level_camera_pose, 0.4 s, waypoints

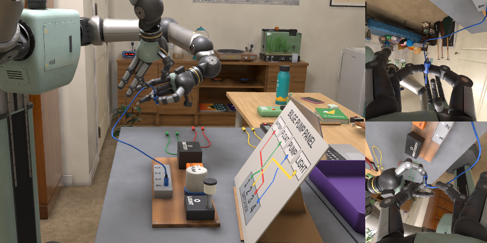R -74 237 1258, 5 90 44, -80 30 -52, 40, tips 0 -30 145, 23 103 129, 0 28 146, -23 102 130. L -77 307 1300, -74 38 -55, 62 6 -78, 5, tips 0 13 128, 23 -78 145, 0 -9 131, -23 -78 145. Base. Camera 551, 1 28 96, 100 -3 0
R481559565505590544420530448040t500500500i500500500m500500500r500500500 L481577575426538445562506422005t500500500i500500500m500500500r500500500 B500500500

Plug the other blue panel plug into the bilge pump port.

R481561568505590544422531446040t500499500 L482573572421531447555499416000t500483488m500528476
